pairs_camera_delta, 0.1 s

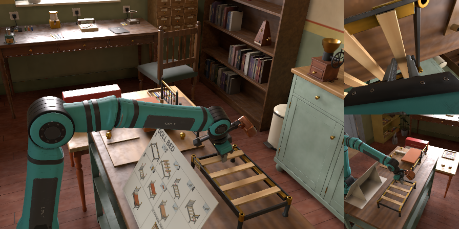R 200 168 1327, 20 66 73, -40 -62 67, 25. Base. Camera 889, 3 -87 -49

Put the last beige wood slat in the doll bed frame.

position x=+0 y=+3 z=+1 rotation rx=-4.1 ry=+0.9 rz=-1.8 grip=-25 | base forward=+0 left=+0 turn_left=+0.0
